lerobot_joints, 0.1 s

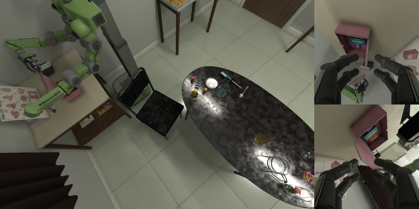R joints 22 37 45 25 134 -165 -66, 615 -204 233, -2 82 -58, -81 33 49, 33, tips 18 -25 146, 18 24 146, -18 24 147, -18 -24 146. L joints 17 41 52 13 117 -161 -101, 618 191 219, -9 -68 -72, 98 6 -17, 33, tips 19 24 147, 18 -24 146, -18 -24 147, -18 25 147. Torso joints 636. Base. Camera 97 1104 1092, -12 -34 -93, -78 61 -13
{"right_j1.pos": 21.5, "right_j2.pos": 37.3, "right_j3.pos": 45.3, "right_j4.pos": 25.1, "right_j5.pos": 134.4, "right_j6.pos": -165.2, "right_j7.pos": -65.6, "right_grip.pos": 26, "right_thumb_x.pos": 18.4, "right_thumb_y.pos": -24.6, "right_thumb_z.pos": 146.2, "right_index_x.pos": 18.4, "right_index_y.pos": 24.1, "right_index_z.pos": 146.4, "right_middle_x.pos": -18.4, "right_middle_y.pos": 24.0, "right_middle_z.pos": 146.7, "right_ring_x.pos": -18.4, "right_ring_y.pos": -24.4, "right_ring_z.pos": 146.4, "left_j1.pos": 16.6, "left_j2.pos": 40.9, "left_j3.pos": 51.8, "left_j4.pos": 12.6, "left_j5.pos": 116.5, "left_j6.pos": -160.8, "left_j7.pos": -100.7, "left_grip.pos": 26, "left_thumb_x.pos": 18.6, "left_thumb_y.pos": 24.3, "left_thumb_z.pos": 146.7, "left_index_x.pos": 18.4, "left_index_y.pos": -24.4, "left_index_z.pos": 146.4, "left_middle_x.pos": -18.4, "left_middle_y.pos": -24.3, "left_middle_z.pos": 146.6, "left_ring_x.pos": -18.4, "left_ring_y.pos": 24.5, "left_ring_z.pos": 146.7, "t1.pos": 635.7, "forward.pos": 0.0, "left.pos": 0.0, "turn_left.pos": 0.0}

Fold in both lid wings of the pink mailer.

{"right_j1.pos": 19.3, "right_j2.pos": 40.2, "right_j3.pos": 45.8, "right_j4.pos": 20.4, "right_j5.pos": 129.4, "right_j6.pos": -165.8, "right_j7.pos": -78.5, "right_grip.pos": 26, "right_thumb_x.pos": 18.4, "right_thumb_y.pos": -24.6, "right_thumb_z.pos": 146.2, "right_index_x.pos": 18.4, "right_index_y.pos": 24.2, "right_index_z.pos": 146.3, "right_middle_x.pos": -18.4, "right_middle_y.pos": 24.2, "right_middle_z.pos": 146.3, "right_ring_x.pos": -18.4, "right_ring_y.pos": -24.5, "right_ring_z.pos": 146.4, "left_j1.pos": 15.6, "left_j2.pos": 41.9, "left_j3.pos": 49.5, "left_j4.pos": 14.0, "left_j5.pos": 115.6, "left_j6.pos": -160.9, "left_j7.pos": -102.7, "left_grip.pos": 26, "left_thumb_x.pos": 18.6, "left_thumb_y.pos": 24.4, "left_thumb_z.pos": 146.7, "left_index_x.pos": 18.4, "left_index_y.pos": -24.5, "left_index_z.pos": 146.3, "left_middle_x.pos": -18.4, "left_middle_y.pos": -24.4, "left_middle_z.pos": 146.5, "left_ring_x.pos": -18.4, "left_ring_y.pos": 24.6, "left_ring_z.pos": 146.6, "t1.pos": 635.7, "forward.pos": 0.2, "left.pos": 0.0, "turn_left.pos": 0.0}
